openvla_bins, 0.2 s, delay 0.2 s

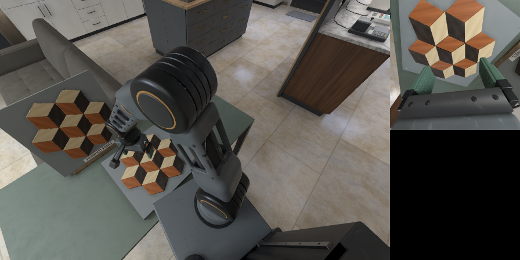R -232 87 661, 0 58 82, -99 -13 9, 94. Base. Camera 1600, 0 -57 -82

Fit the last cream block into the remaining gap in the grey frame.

done
